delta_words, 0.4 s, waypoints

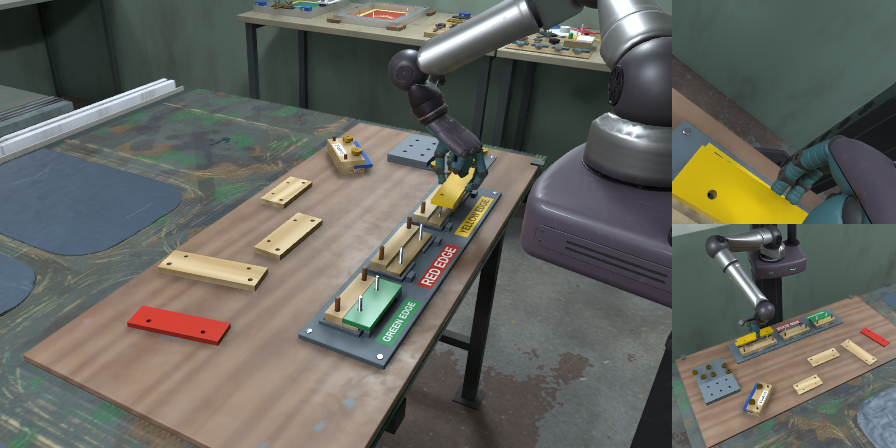R 246 526 1093, 0 100 0, 89 0 -46, 39, tips 14 18 124, 24 72 126, 6 73 125, -10 43 56, -22 42 51. Base. Camera 602, 1 50 87, 100 -1 0

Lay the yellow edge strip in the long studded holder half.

R right 1 cw 2 tipright 1 close 15t501512498i499492499m501496499r500500500l500500500 B500500500
